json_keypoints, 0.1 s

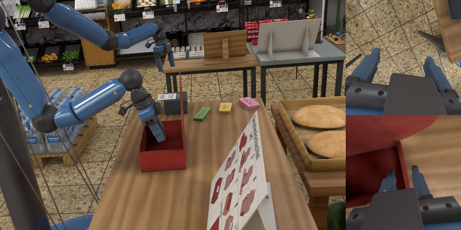R 556 -160 949, 34 2 -94, 4 -100 0, 34. L 508 638 957, 13 -9 -99, -58 -82 0, 89. Base. Camera 735 -1311 1538, -10 91 -41, 99 7 -10
{"right": {"points": [515.2, -161.6, 1062.4, 554.6, -132.7, 949.5, 556.6, -186.8, 949.4]}, "left": {"points": [492.3, 649.3, 1075.2, 476.5, 593.9, 956.6, 539.4, 683.0, 956.8]}, "base": [0.0, 0.0, 0.000]}

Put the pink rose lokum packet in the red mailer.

{"right": {"points": [516.3, -160.3, 1062.0, 555.6, -131.5, 949.1, 557.6, -185.7, 949.0]}, "left": {"points": [493.5, 650.4, 1073.9, 477.5, 594.8, 955.4, 540.5, 683.9, 955.3]}, "base": [7.0, 15.8, -0.053]}
